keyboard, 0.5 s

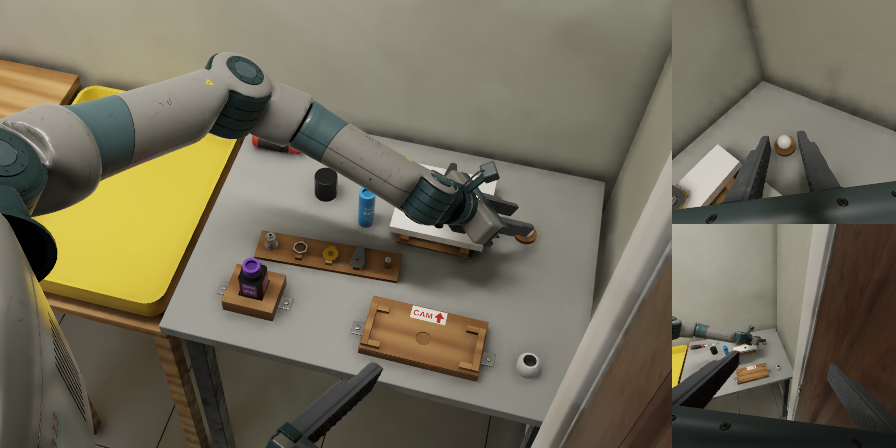R 82 597 256, 48 52 71, 79 9 -60, 128. L 327 1191 917, 70 64 33, 43 0 -90, 39. Base. Camera 1260, 0 80 61, 100 -1 0

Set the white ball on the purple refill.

R> a1 L> d1 f1
